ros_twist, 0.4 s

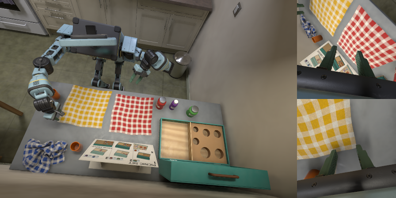R 695 -136 82, 0 0 -100, 100 -1 0, 45. L 417 338 252, 46 -40 -79, -29 77 -56, 46. Base. Camera 957 390 1111, -44 7 -90, -13 98 13

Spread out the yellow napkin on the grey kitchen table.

right_twist: {linear: {x: 0.000, y: 0.000, z: 0.000}, angular: {x: 0.00, y: 0.00, z: 0.00}}
right_gripper: {position: 0.045}
left_twist: {linear: {x: 0.054, y: -0.132, z: -0.018}, angular: {x: 0.03, y: 0.06, z: -0.08}}
left_gripper: {position: 0.046}
cmd_vel: {linear: {x: 0.000, y: 0.000}, angular: {z: 0.000}}
